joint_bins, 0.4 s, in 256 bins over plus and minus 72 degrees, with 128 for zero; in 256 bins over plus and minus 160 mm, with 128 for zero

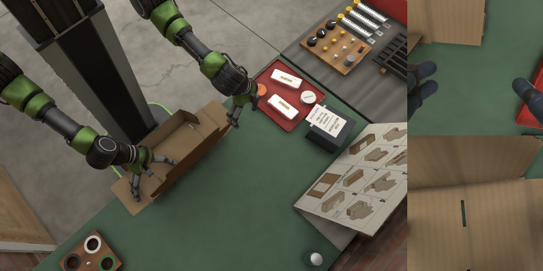R joints -12 -21 91 47 -46 66, 392 -115 13, 47 -4 -88, -2 -100 3, 126, tips 0 -85 139, 12 84 141, -12 84 140. L joints -2 -9 95 -35 -78 -80, 446 255 64, 20 -11 -97, 3 99 -11, 80, tips 0 49 146, 12 -48 147, -12 -48 147. Torso joints 835. Base. Camera 702 -136 989, -30 24 -92, 69 72 -4

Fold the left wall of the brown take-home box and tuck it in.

127 129 125 129 130 127 255 128 128 128 128 128 128 128 128 128 116 137 109 125 127 143 162 128 128 128 128 128 128 128 128 128 128 128 128 128
